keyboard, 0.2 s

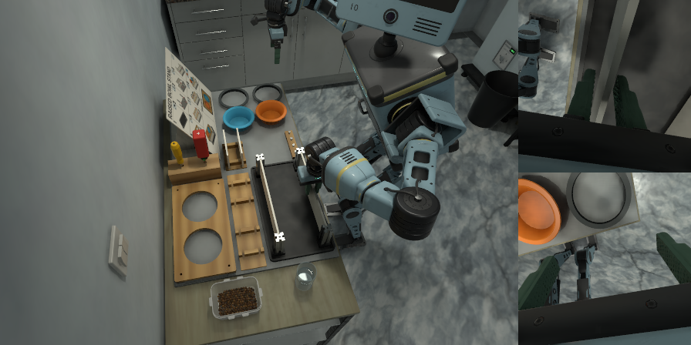R 52 804 1207, -1 100 0, -11 0 99, 110. L 166 942 607, 0 100 0, -98 0 -18, 22. Base. Camera 1858, -1 81 59, 100 2 0

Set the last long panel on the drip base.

L> z8
